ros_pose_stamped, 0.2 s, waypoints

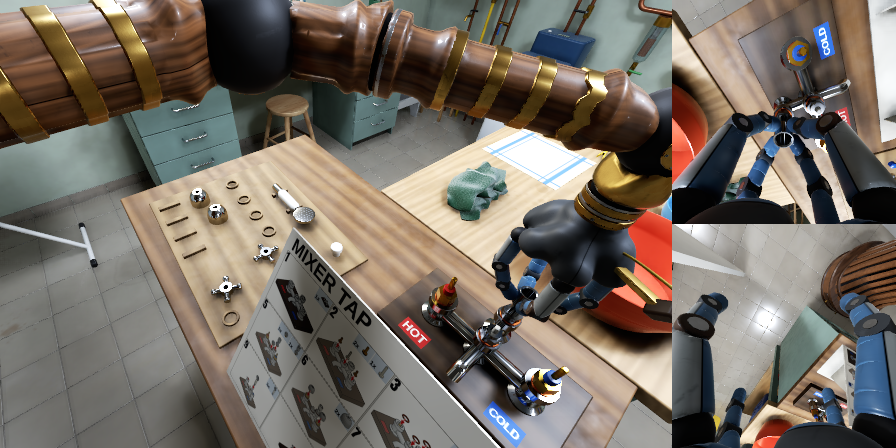R 557 -416 323, 0 0 -100, 0 100 0, 195, tips 0 -110 179, 109 0 179, 0 109 179, -109 0 179. L 836 152 149, 0 0 -100, -82 -58 0, 21, tips 0 19 178, 20 0 179, -3 -21 179, -20 0 179. Base. Camera 439 43 569, 32 62 -71, 91 -41 4
right_pose: {position: {x: 0.5573, y: -0.4157, z: 0.3228}, orientation: {x: 0.000, y: -1.000, z: 0.001, w: 0.001}}
right_gripper: {position: 0.1954}
right_thumb: {thumb_x: 0.0000, thumb_y: -0.1096, thumb_z: 0.1789}
right_index: {index_x: 0.1094, index_y: 0.0000, index_z: 0.1790}
right_middle: {middle_x: 0.0000, middle_y: 0.1094, middle_z: 0.1790}
right_ring: {ring_x: -0.1094, ring_y: 0.0000, ring_z: 0.1790}
left_pose: {position: {x: 0.8365, y: 0.1516, z: 0.1489}, orientation: {x: 0.888, y: -0.460, z: 0.000, w: 0.002}}
left_gripper: {position: 0.0207}
left_thumb: {thumb_x: 0.0000, thumb_y: 0.0194, thumb_z: 0.1782}
left_index: {index_x: 0.0203, index_y: 0.0002, index_z: 0.1786}
left_middle: {middle_x: -0.0028, middle_y: -0.0209, middle_z: 0.1789}
left_ring: {ring_x: -0.0201, ring_y: 0.0004, ring_z: 0.1790}
base: {forward: 0.0000, left: 0.0000, turn_left: 0.000}

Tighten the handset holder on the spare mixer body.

right_pose: {position: {x: 0.5576, y: -0.4158, z: 0.3226}, orientation: {x: 0.000, y: -1.000, z: 0.001, w: 0.001}}
left_pose: {position: {x: 0.8364, y: 0.1513, z: 0.1489}, orientation: {x: 0.885, y: -0.465, z: 0.000, w: 0.003}}
left_gripper: {position: 0.0067}
left_thumb: {thumb_x: -0.0005, thumb_y: 0.0134, thumb_z: 0.1752}
left_index: {index_x: 0.0118, index_y: 0.0027, index_z: 0.1741}
left_middle: {middle_x: -0.0003, middle_y: -0.0119, middle_z: 0.1744}
left_ring: {ring_x: -0.0111, ring_y: -0.0021, ring_z: 0.1744}
base: {forward: -0.0003, left: 0.0004, turn_left: 0.000}
